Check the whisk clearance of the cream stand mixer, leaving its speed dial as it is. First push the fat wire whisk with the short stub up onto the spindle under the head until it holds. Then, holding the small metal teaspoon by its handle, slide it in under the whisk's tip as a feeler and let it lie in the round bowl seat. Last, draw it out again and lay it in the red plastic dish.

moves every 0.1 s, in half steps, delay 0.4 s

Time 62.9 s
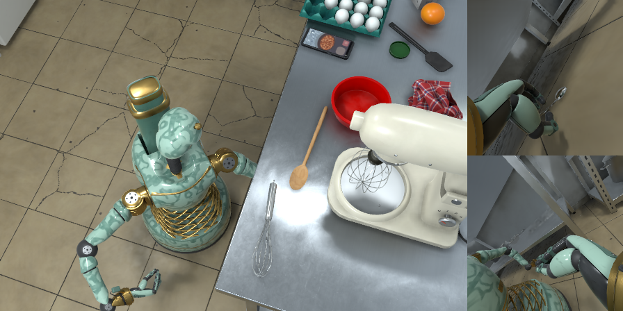C563 R413965364538505592589526462000t512535604i518542605m503541605e356937378 L535999432528596496424524560010t515477590i514445592m505463562e523970457

L498500496
hold
hold
hold
L510502503
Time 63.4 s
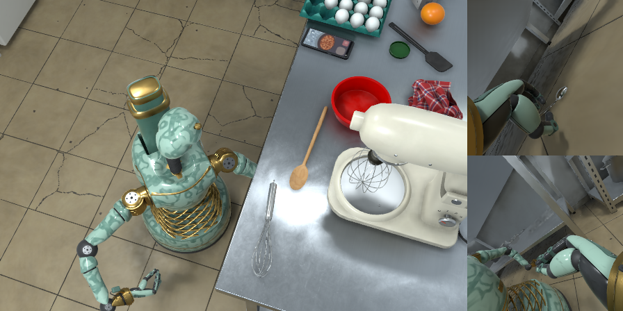C563 R413965364538505592589526462000t512535604i518542605m503541605e356937378 L535999432528596496424525560010t515477590i514445592m505463562e523970457

L523502506500498502500
L539504508498496502500
L551506511496496502500
L553506511496496502500
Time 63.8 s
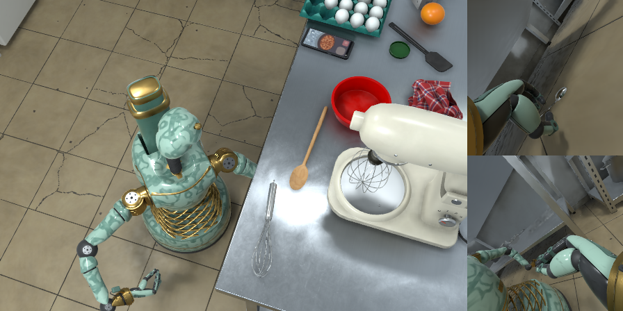C563 R413965364538505592589526462000t512535604i518542605m503541605e356937378 L535999432528596496424525560010t515477590i514445592m505463562e523970457

L549506507498496500500
L540506502
L532506495
L522506494
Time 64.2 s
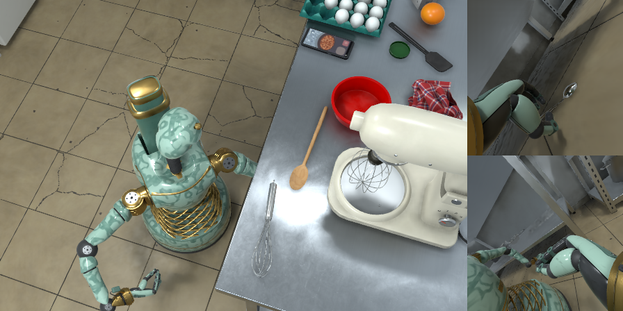C563 R413965364538505592589526462000t512535604i518542605m503541605e356937378 L545999434526596495421524557010t515477590i514445592m505463562e524969458

L512504495
L506502497498500500500
hold
hold
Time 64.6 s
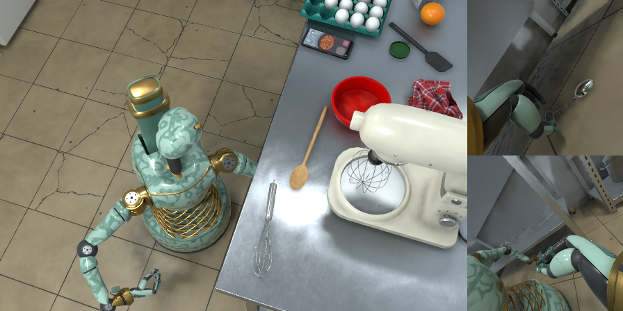C563 R413965364538505592589526462000t512535604i518542605m503541605e356937378 L553999433526596495421524556010t515477590i514445592m505463562e523970458

L500506502
L502514502
L502520502498502502500
L502522502
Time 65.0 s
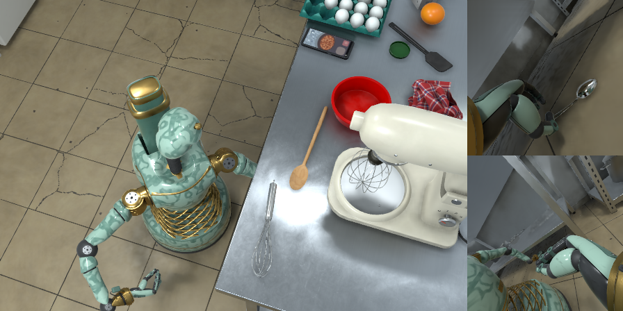C563 R413965364538505592589526462000t512535604i518542605m503541605e356937378 L553999433526596495421525556010t515477590i514445592m505463562e523970458

L500520502
L500516502
L500512502
L500508500
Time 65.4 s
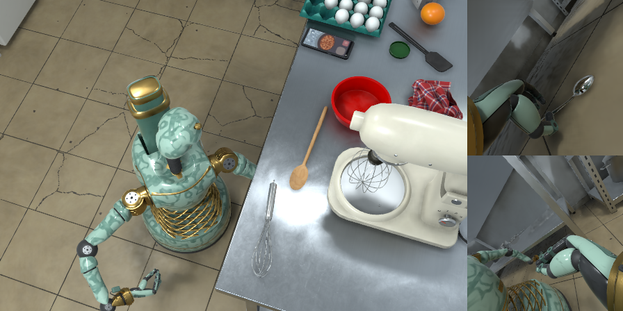C563 R413965364538505592589526462000t512535604i518542605m503541605e356937378 L554999433525597494421524557010t515477590i514445592m505463562e519974457

hold
hold
hold
Lt500495500i501505500
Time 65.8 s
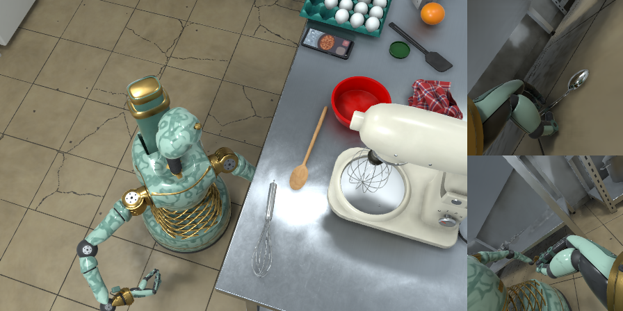C563 R413965364538505592589526462000t512535604i518542605m503541605e356937378 L554999433525597494421524556010t515477590i514445592m505463562e516977457

hold
Li501505500
Li500505500
Li500505500
Lt500503500i501505500
Lt500504500i501505499
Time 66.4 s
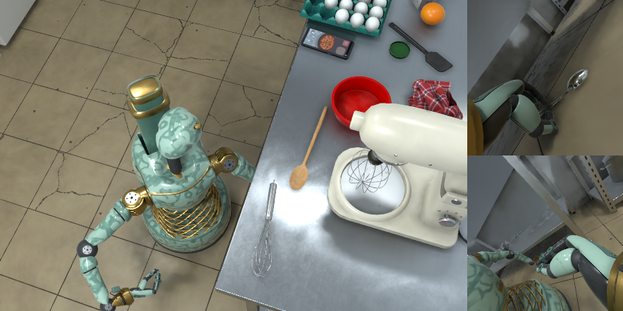C563 R413965364538505592589526462000t512535604i518542605m503541605e356937378 L554999433525597494421524556005t515473590i515449592m505463562e516977457

Lt500500499i500502499
Lt500495499i500503498m500500499
Lt501492498i501504497m500500497
Lt501493498i501505497
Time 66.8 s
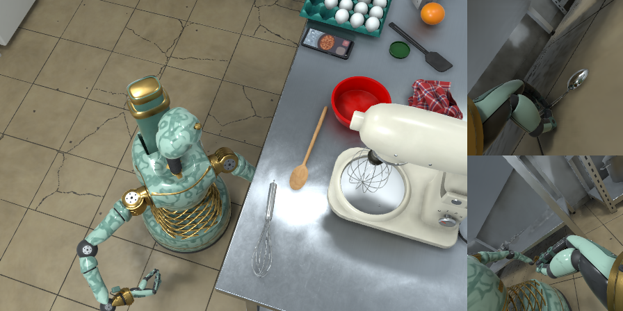C563 R413965364538505592589526462000t512535604i518542605m503541605e356937378 L554999433525597494421524556002t515473590i516454592m505463562e516977457

Rt501504499 Lt500493498i501506497m500500497
Lt500494498m500500497
Li501507496
Lm500500497
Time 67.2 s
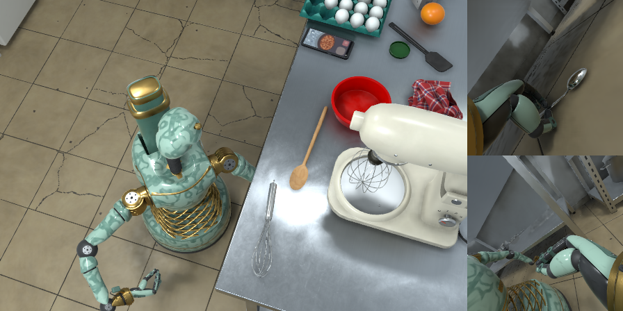C563 R413965364538505592589526462000t512535604i518542605m503541605e356937378 L554999433525597494421524556000t515471590i516456591m505463561e516977457

hold
hold
Lm500500498
hold
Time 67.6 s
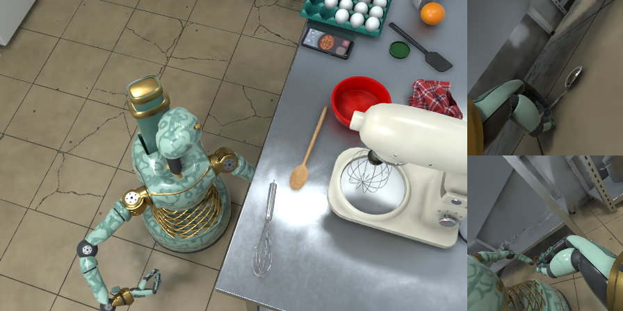C563 R413965364538505592589526462000t512535604i518542605m503541605e356937378 L554999433525597494421524556000t515470589i516455592m505463557e516977457

hold
Lm500499498
L500498500
L500494500
L498492500
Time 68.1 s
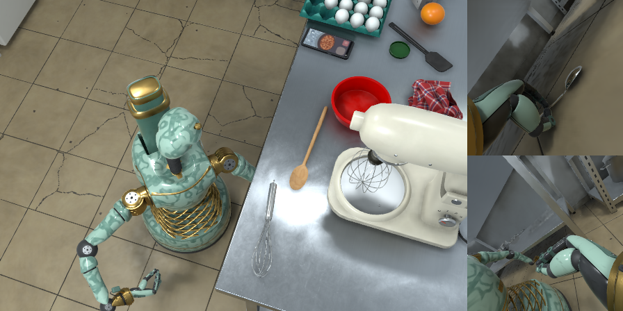C563 R413965364538505592589526462000t512535604i518543605m503541605e356937378 L554999433525597494421524556000t515470589i516455592m505463554e516977457

Rt501503499 L498488500
L496484500
Ri500498499 L488482505e519482514
L480482506t500498500i502507495
L474484505
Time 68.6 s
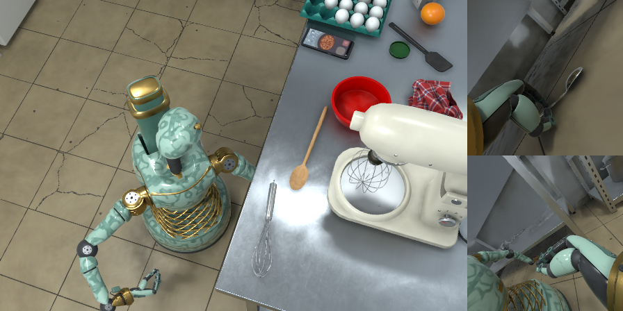C563 R413965364538505592589526462000t512535604i518543605m503541605e356937378 L554999433525597494421524556000t515469589i516455592m505462553e518975457

L466488503t500498501i501508495
L460492500t501495498
L455496496t502493497
L451498495t502491496
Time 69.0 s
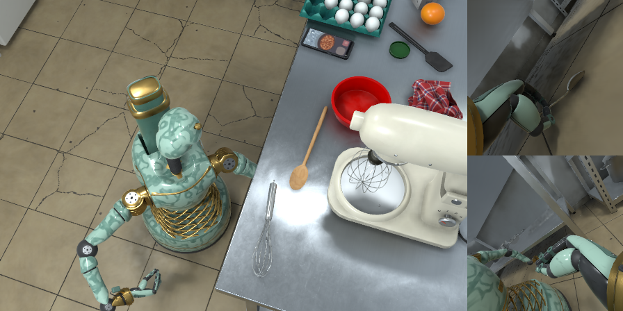C563 R413965364538505592589526462000t512535604i518543605m503541605e356938378 L551999434525597494421524556000t515468589i518458591m505462553e522971459

Ri499497499 L449500495i501504498
L451500495
L461498496i501505497
L480500498t501493497
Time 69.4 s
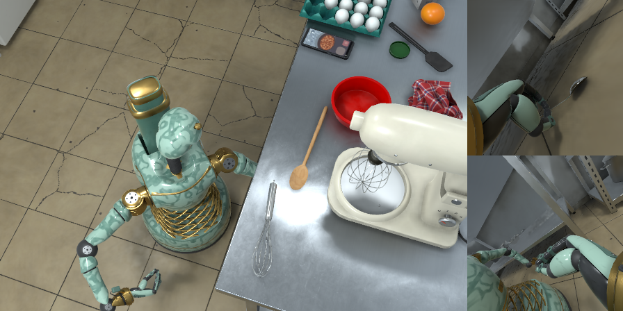C563 R413965364538505592589526462000t512535604i518543605m503541605e356938378 L542999434525597494421524556000t515468590i517460590m505462553e522971459

Ri500497499
hold
L500500500t500495498i500503498m500500499
Lt500498498i500500499m500501500
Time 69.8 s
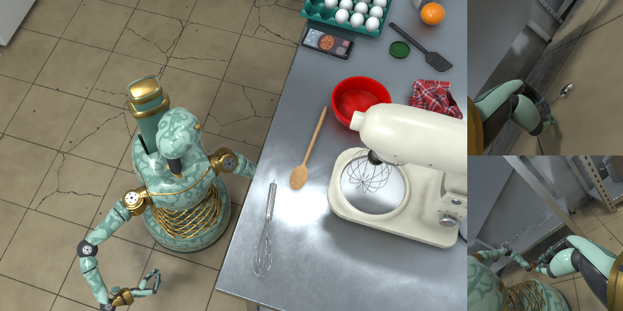C563 R413965364538505592589526462000t512535604i518543605m503541605e356938378 L532999433525597494421524556000t515467590i517459591m505462553e521972458

Lt500504500i499493500m500500502
Lt500509501i498486501m500501508
Lt500510502i498486501m500501509
Lt500507500
Lm500500504
Li500499500
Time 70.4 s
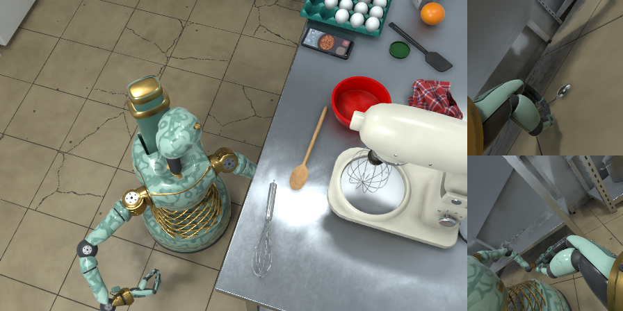C563 R413965364538505592589526462000t512535604i518543605m503541605e356938378 L532999433525597494421524557000t514469590i516456590m505462554e521972458

Li500501500
Li500501500
hold
L506502501500502500500
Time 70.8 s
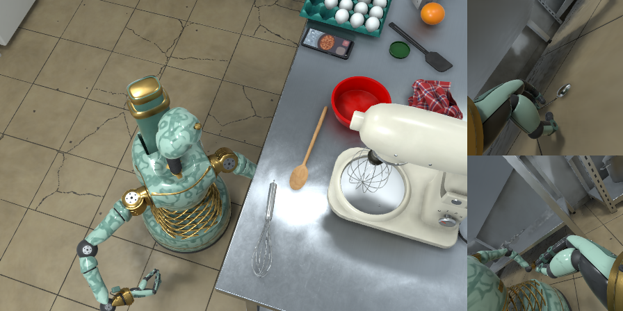C563 R413965364538505592589526462000t512535604i518543605m503541605e356938378 L532999433525597494421524556011t514477590i514444591m506463562e521972458

L516502502
L526502503500504502500
L533502505502506502500
L537502506502508500500
L537502506502508500500
L535502505500508502500
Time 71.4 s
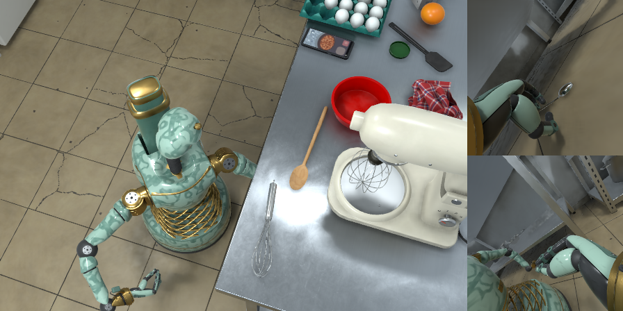C563 R413965364538505592589526462000t512535604i518543605m503541605e356938378 L535999434524597494422524558010t514477590i514445591m506463562e521971458

L535504505500506502500
L535504507502506502500
L533504507502506500500
L524506504500504500500
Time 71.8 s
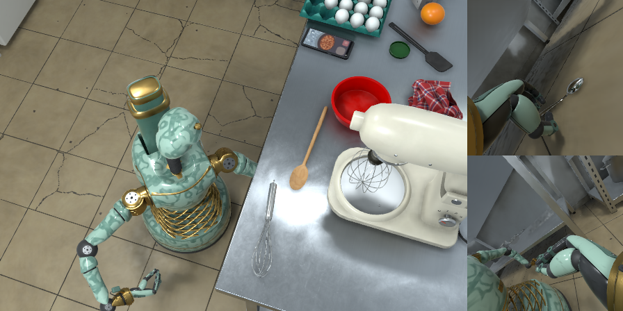C563 R413965364538505592589526462000t512535604i518543605m503541605e356938378 L543999435523597493426522563010t514477590i514445591m506463562e523970459

L510512501500502500500
L502516500
L500518500
L500518500500500500500
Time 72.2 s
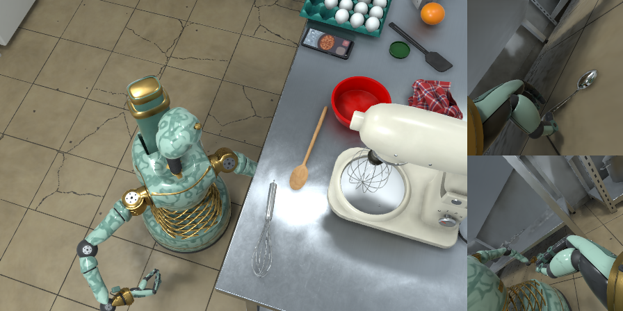C563 R413965364538505592589526462000t512535604i518543605m503541605e356938378 L550999436522597493428521566010t514477590i514445591m506463562e523970460

L498516502
L494512505500496502500
L491506507501490506500
L489504509501488508500
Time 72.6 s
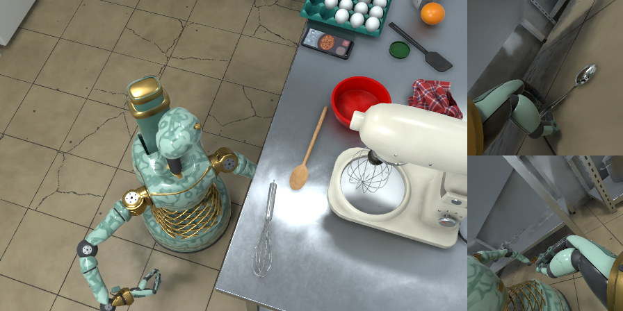C563 R413965364538505592589526462000t512535604i518543605m503541605e356938378 L550999436522597493428521566010t514477590i514445591m506463562e519974459

L489502509501486508500
L485500510499482512500
L483500510499476514500
L483500510499474514500
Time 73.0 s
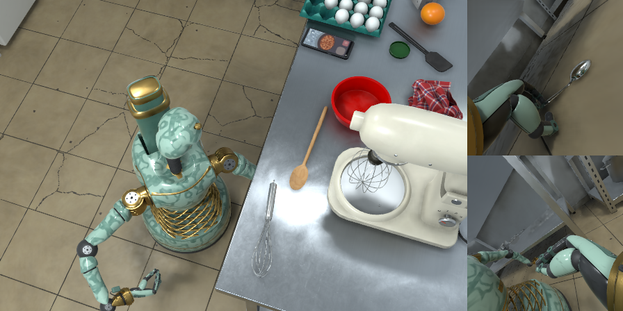C563 R413965364538505592589526462000t512535604i518543605m503541605e356938378 L549999437519598495424518562010t514477590i514445591m506463562e518975459

L485500508497474514500
L483500508495472513500
L480500506493472511500
Rt501504499i499496499 L480500506493472509500
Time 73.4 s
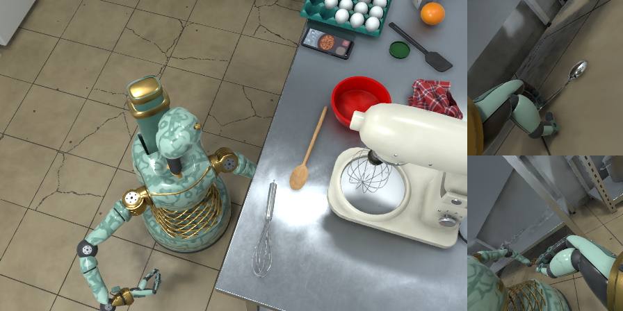C563 R413965364538505592589526462000t512535604i518543605m503541605e356938378 L545999439510599497413510549010t514477590i514445591m506463562e521973459

L480500506493472509500
L482500504493472507500e499502508
Rt501503499i500497499 L482502502493474507500
Ri500498499 L486500501494480505500
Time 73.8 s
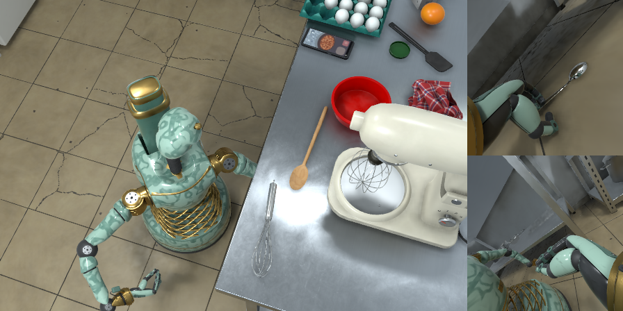C563 R413965364538505592589526462000t512535604i518543606m503541605e356938378 L540999441502600494404504529011t514477590i514445591m506463562e521972459

Rt500503499 L492498501496484502500
L500498500496490500500
L504496500498496500500
hold
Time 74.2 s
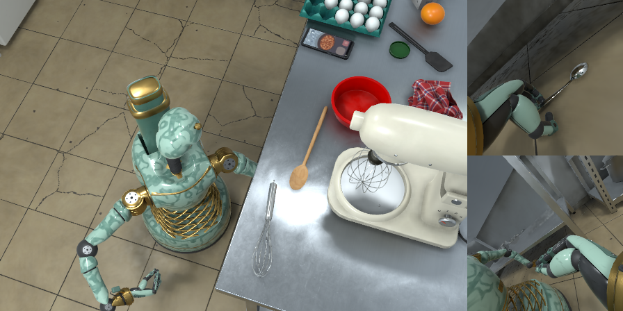C563 R413965364538505592589526462000t512535605i518542605m503541605e356938378 L537999441499599489400500510010t514477590i514445591m506463562e521972460

Rt501503499 L502500500
hold
hold
hold
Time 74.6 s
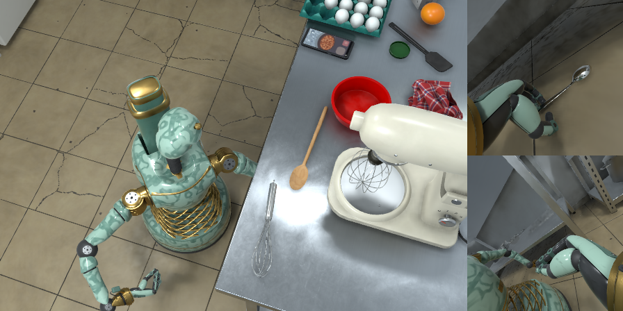C563 R413965364538505592589526462000t512534605i518541605m503541605e356938378 L537999441499599488400500505010t514477590i514445591m506463562e522971460

Rt501504498
Ri500501500
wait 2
L502500500502498500500
L504498498506494497500
L506498495508492497500
Ri501501500 L506498495508492497500
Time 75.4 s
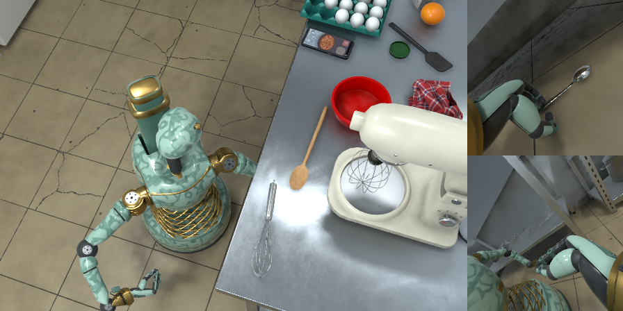C563 R413965364538505592589526462000t512534604i518540605m503541605e356938378 L537999441499599488400500505010t514477590i514445591m506463562e522972460

L504498498508492497500
L504500498508492497500
Rt500503499 L502500498
hold
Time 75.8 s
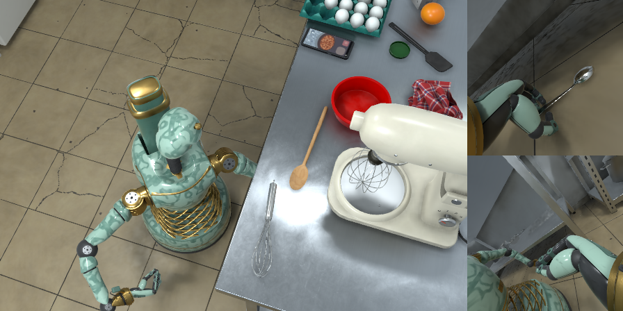C563 R413965364538505592589526462000t512534604i518540605m503541605e356938378 L538999441502600493400502500010t514477590i514445591m506463562e521972458

hold
hold
hold
hold
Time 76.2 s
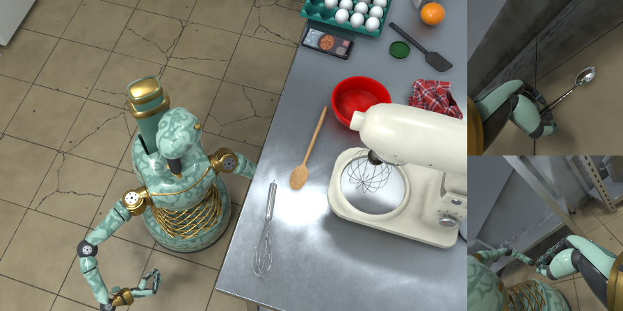C563 R413965364538505592589526462000t511534604i518540605m503541605e356938378 L539999440503600496400503497010t514477590i514445591m506463562e521972457

L502500502500500498500
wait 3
Lt500496500i500505500
hold
Lt500496500
Lt500497500i500505500
Ri500501500 Li500505500
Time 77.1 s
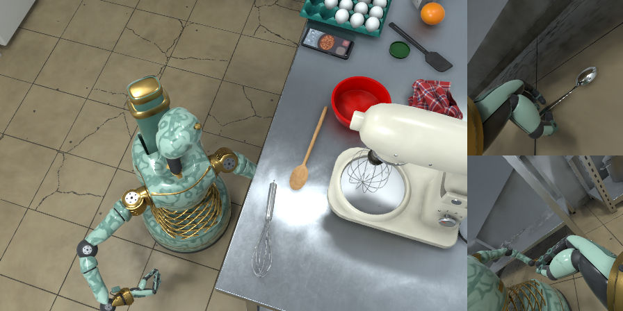C563 R413965364538505592589526462000t511534604i518540605m503541605e356938378 L539999441504600497400504497010t514476590i514445592m506463562e521972457

Lt500500501i501505500
Lt500504500i501505500
Lt500501499i500501499
Lt500496498i500503498m500500499
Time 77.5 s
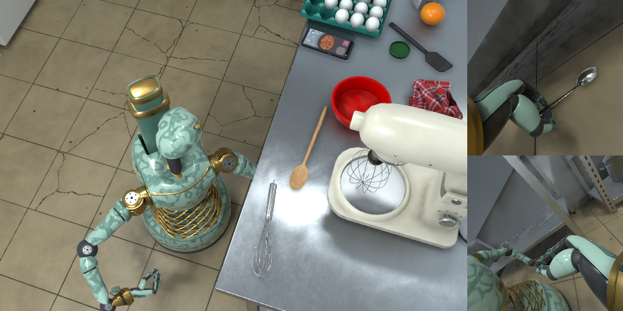C563 R413965364538505592589526462000t511534604i518540605m503541605e356938378 L539999441504600497400504497002t515472590i515451592m506463562e521972457

Lt501492497i501505496m500500497
Lt501492497i501506496
Lt501493497i501507496m500500497
Lm500500497
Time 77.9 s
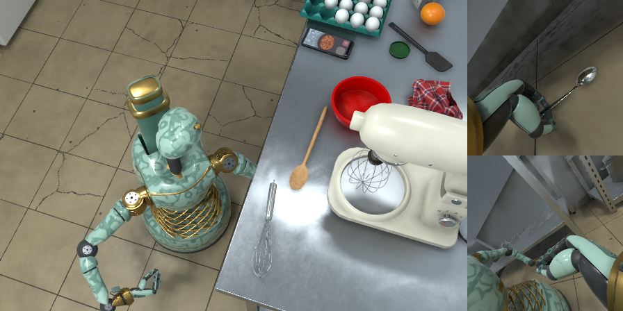C563 R413965364538505592589526462000t511534604i518540605m503541605e356938378 L539999441504600497400504497002t515473590i516454591m506463562e521972457

hold
Lm500500497
Lt500496499i501504499m500500499
Lt500499500i500501500m500500501
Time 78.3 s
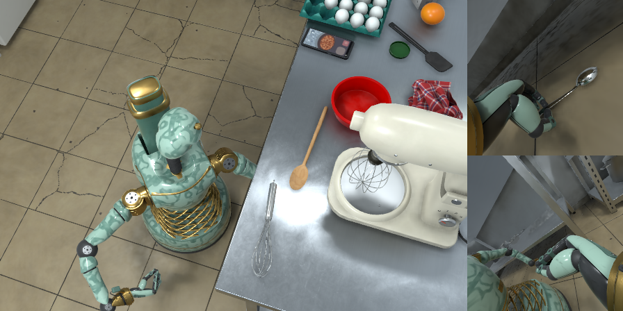C563 R413965364538505592589526462000t511534604i518540605m503541605e356938378 L539999441504600497400504497000t515471589i516455591m506463558e521972457

Lt500502500i500499500
Lt500503500i500498499
Lt500504499i500497499m500500501
Lt500503500
Lt500501500i499495500m500500501
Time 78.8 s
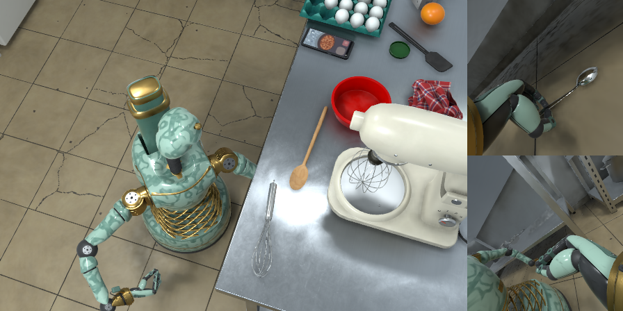C563 R413965364538505592589526462000t511534604i518540605m503541605e356938378 L539999441504600497400504497001t515472590i516454592m506463558e521972457

Lt500499501m500500502
Li499497501m500500503
Li500498501m500500502
L500500500500500502500m500500502
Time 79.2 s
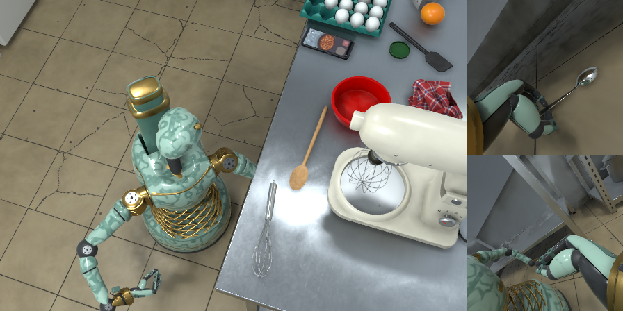C563 R413965364538505592589526462000t511534604i518540605m503541605e356938378 L539999441504600497400504497006t515476590i516451591m506463559e521972457

L500500500500500504500
L500498500500500504500
L500498500498500504500
L500498500
L500498500500500502500
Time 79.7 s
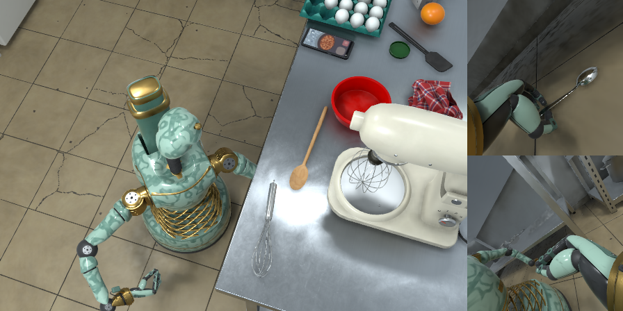C563 R413965364538505592589526462000t511534604i518540605m503541605e356938378 L539999441503600497400503497006t515474590i515447592m506463561e521972457

hold
hold
Lt500497500i500503500
Lt500495500i500505500
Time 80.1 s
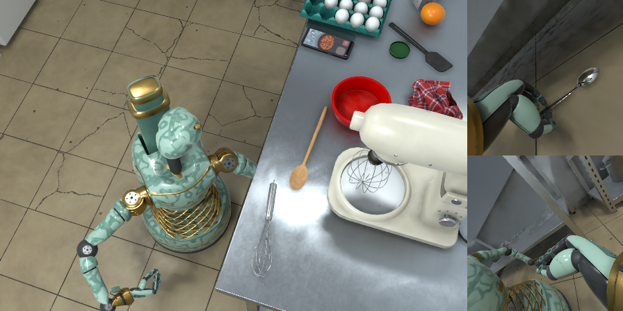C563 R413965364538505592589526462000t511534604i518540605m503541605e356938378 L539999441500600496400500496007t515474590i515447592m506463562e522971457

hold
Li501505500
Lt500498500i501505500
Lt500498500i501505500
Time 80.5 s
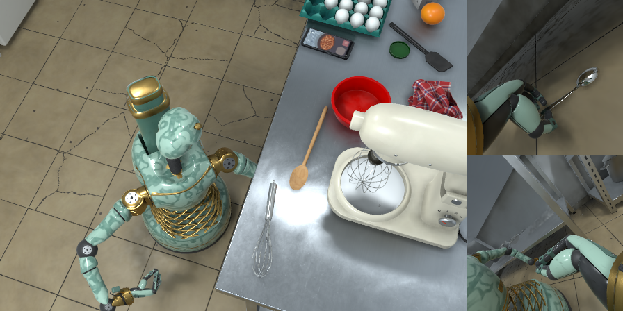C563 R413965364538505592589526462000t511534604i518540605m503541605e356938378 L539999441500600497400500496003t515472590i515449592m506463562e522970457

Lt500500499i500502499
Lt501497497i501504496m500500499
Lt501493496i501506495m500500497
Lt501493496
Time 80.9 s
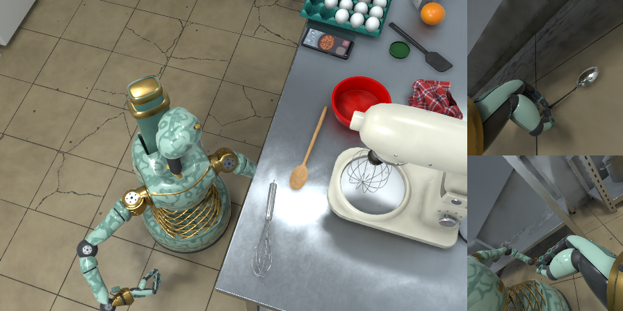C563 R413965364538505592589526462000t511534604i518540605m503541605e356938378 L539999441500600497400500496000t515470591i516453593m506463562e522970457

Lt501491496i501507496m500500497
Lm500500497
hold
Lm500500497
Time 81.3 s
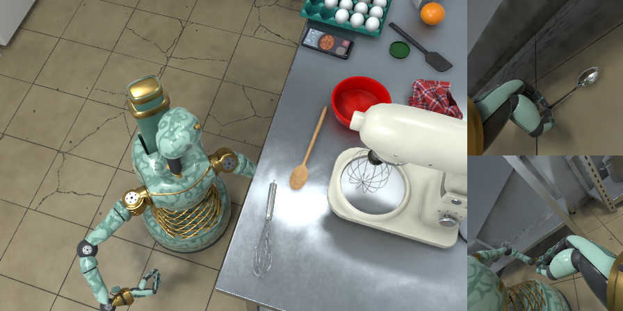C563 R413965364538505592589526462000t511534604i518540605m503541605e356938378 L539999441500600497400500496000t515471591i516454591m506463560e522970457

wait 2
Lm500500498
L500498500
L500494500
L500490500m500499498
L500486500
L500484500
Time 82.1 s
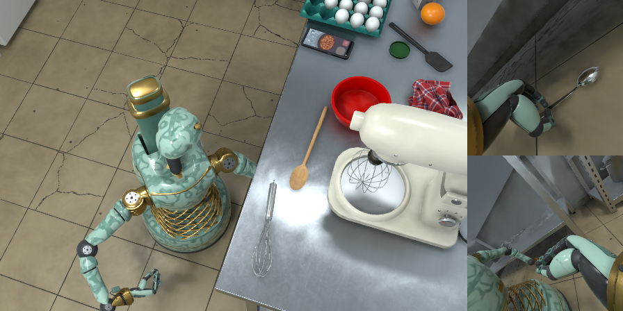C563 R413965364538505592589526462000t511534604i518540605m503541605e356938378 L539999441500600497400500496000t515471591i516454592m506463555e522970457

L500484500
L498484500
L500486500
L500490500
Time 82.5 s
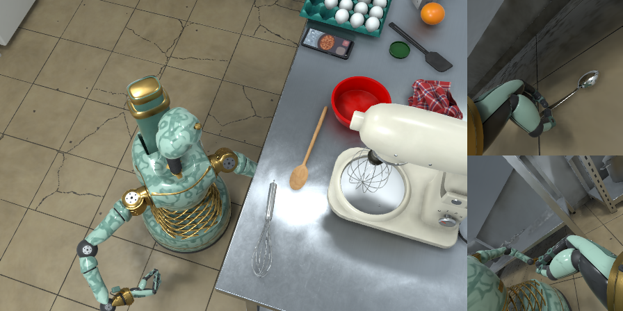C563 R413965364538505592589526462000t511534604i518540605m503541605e356938378 L539999441500600497400500496000t515471591i516454592m506462553e524968458

L500496500
hold
hold
L500504500
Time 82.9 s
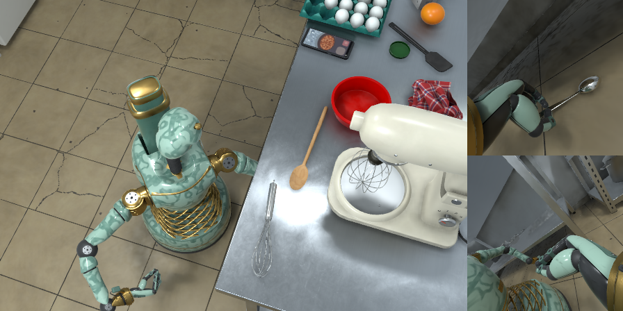C563 R413965364538505592589526462000t511534604i518540605m503541605e356938378 L539999440500600497400500496000t515471591i516454592m506462552e526966459

L500510500
L500514500
L498516500
L500518500
